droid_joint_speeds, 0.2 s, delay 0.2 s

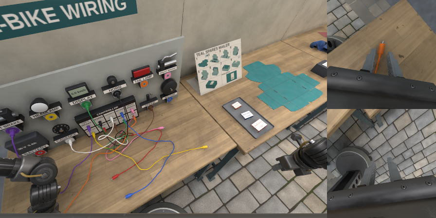R joints 84 81 -122 119 -51 -21 -65, 321 -490 953, 10 1 -100, 10 -99 0, 28. L joints 54 56 -124 107 -66 -20 122, 109 470 836, -54 23 -81, 40 92 0, 28. Torso joints 907. Base. Head 0 52. Camera 126 -1 1596, 62 0 -78, 0 -100 0

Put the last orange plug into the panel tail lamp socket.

[0.00, 0.00, 0.00, 0.00, -0.01, 0.00, 0.00, 0.74, -0.20, 0.03, 0.22, -0.08, -0.06, -0.07, -0.09, 0.75, -0.002, 0.000, 0.000, 0.00, 0.00, 0.00]
